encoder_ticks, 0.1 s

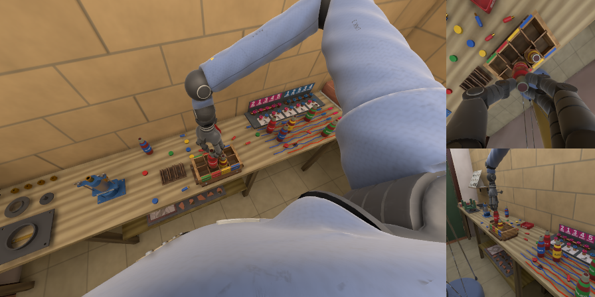R joints 98 26 -115 128 -70 -6 -43, 536 -69 1069, -2 -2 -100, -63 -78 2, 14, tips 0 -19 176, 15 18 177, -15 17 178. Torso joints 924. Base. Head -15 57. Camera 125 -23 1727, 52 -14 -84, -26 -97 0
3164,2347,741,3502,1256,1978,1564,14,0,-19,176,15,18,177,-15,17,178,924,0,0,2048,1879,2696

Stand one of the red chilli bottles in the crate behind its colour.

3153,2345,736,3495,1259,1966,1558,0,0,-3,169,15,6,172,-15,4,172,925,0,0,2048,1879,2696
